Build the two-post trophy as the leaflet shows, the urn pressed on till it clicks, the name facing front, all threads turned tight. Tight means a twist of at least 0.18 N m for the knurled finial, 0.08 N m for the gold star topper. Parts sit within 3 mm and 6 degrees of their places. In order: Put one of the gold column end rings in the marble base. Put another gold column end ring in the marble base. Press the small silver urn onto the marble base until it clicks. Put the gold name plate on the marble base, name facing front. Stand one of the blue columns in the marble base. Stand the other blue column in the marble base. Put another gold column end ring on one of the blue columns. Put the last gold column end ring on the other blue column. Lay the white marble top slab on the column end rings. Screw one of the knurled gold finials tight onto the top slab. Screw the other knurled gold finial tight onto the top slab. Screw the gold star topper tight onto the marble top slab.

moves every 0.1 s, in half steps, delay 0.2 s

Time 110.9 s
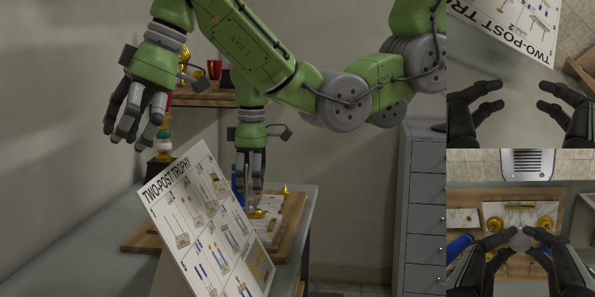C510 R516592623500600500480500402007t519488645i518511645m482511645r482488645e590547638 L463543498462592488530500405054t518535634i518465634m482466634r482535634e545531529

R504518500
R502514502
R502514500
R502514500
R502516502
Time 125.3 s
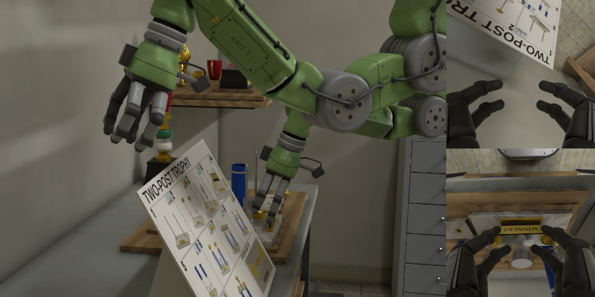C510 R525605622467594507480500402065t519461646i518541647m482525645r482475645e617554646 L463543498462592488530500405054t518535634i518465634m482466634r482535634e545531529

hold
hold
Rt500509499i500487499m500499500r500501500
Rt500503500i500495500m500499500r500501500
Rt500499500i500501500m500501500r500499500
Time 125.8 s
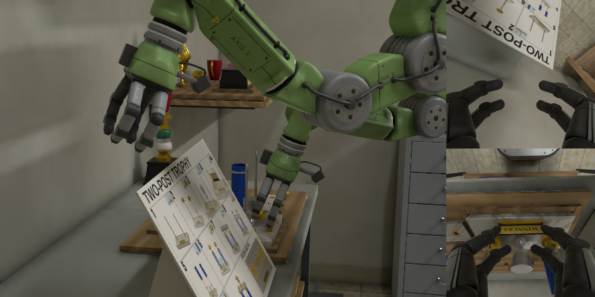C510 R525606622467594506480500402065t519460646i518542647m482524645r482475645e617554646 L463543498462592488530500405054t518535634i518465634m482466634r482535634e545531529

Rt500499500i500501500m500502500r500498500
R502500500t500498500i500502500m500503500r500497500
Rt500498500i500502500m500504500r500496500
Rt500494500i500505500m500508501r500492501
Rt500491500i500509500m500519501r500482501
Rt500494500i500506500m500518501r500482501
Rt500499500i500502500
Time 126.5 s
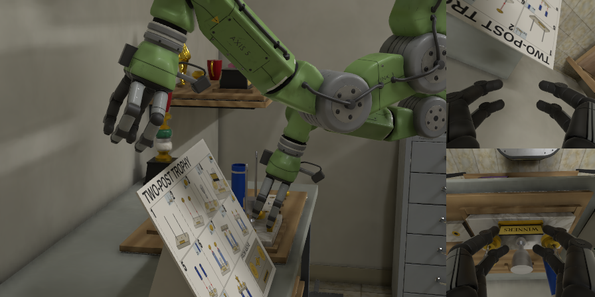C510 R525606622467594507480500402078t519454647i518548647m482533646r482467646e617554646 L463543498462592488530500405054t518535634i518465634m482466634r482535634e545531529

Ri500498500m500506500r500493500
Ri500497499m500503500
hold
Ri500498500
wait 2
R508480500
R516458500
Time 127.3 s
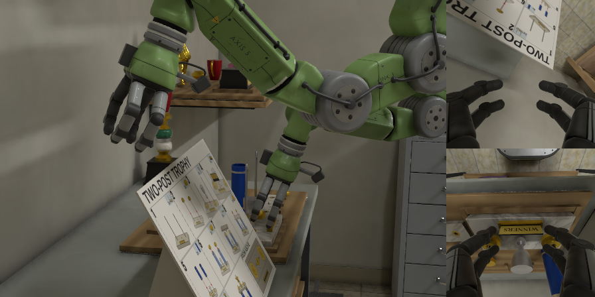C510 R525606622467594507480500402079t519453647i518548647m482547646r482453646e617554646 L463543498462592488530500405054t518535634i518465634m482466634r482535634e545531529

R516442498
R512434498
R506422500500498500500
R500410502500496502500
R490400504500496502500
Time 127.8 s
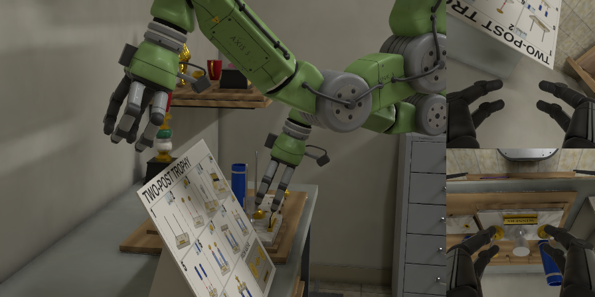C510 R528590621466594506481500402079t519453647i518547647m482547646r482453646e617552646 L463543498462592488530500405054t518535634i518465634m482466634r482535634e545531529

R478400507502496502500
R448426511502496502500
R422458516502496502500e427484472 Le500502500
R418490518
R428510518500498502500
